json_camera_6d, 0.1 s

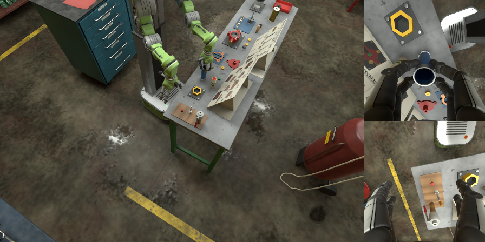R -69 -178 1274, -3 46 89, 64 -67 37, 126, tips 18 -74 147, 18 74 147, -18 74 147, -18 -74 147. L 167 -383 1468, -3 47 88, -52 -76 38, 19, tips 19 17 146, 18 -18 146, -18 -16 146, -18 16 145. Base. Camera 1261, 3 -47 -88
{"right": {"position": [-0.069, -0.178, 1.274], "rotation": [-0.770, -0.576, 0.274, 0.637, -0.673, 0.375], "gripper": 0.126, "thumb": [0.018, -0.074, 0.147], "index": [0.018, 0.074, 0.147], "middle": [-0.018, 0.074, 0.147], "ring": [-0.018, -0.074, 0.147]}, "left": {"position": [0.167, -0.383, 1.468], "rotation": [-0.855, 0.444, -0.268, -0.518, -0.765, 0.384], "gripper": 0.019, "thumb": [0.019, 0.017, 0.146], "index": [0.018, -0.018, 0.146], "middle": [-0.018, -0.016, 0.146], "ring": [-0.018, 0.016, 0.145]}, "base": [0.000, 0.000, 0.000]}

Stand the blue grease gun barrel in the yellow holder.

{"right": {"position": [-0.069, -0.178, 1.274], "rotation": [-0.770, -0.576, 0.274, 0.637, -0.673, 0.375], "gripper": 0.126, "thumb": [0.018, -0.074, 0.147], "index": [0.018, 0.074, 0.147], "middle": [-0.018, 0.074, 0.147], "ring": [-0.018, -0.074, 0.147]}, "left": {"position": [0.159, -0.381, 1.419], "rotation": [-0.893, 0.386, -0.231, -0.449, -0.795, 0.408], "gripper": 0.003, "thumb": [0.018, -0.007, 0.134], "index": [0.018, 0.016, 0.127], "middle": [-0.018, 0.016, 0.128], "ring": [-0.018, -0.016, 0.128]}, "base": [0.000, 0.000, 0.000]}
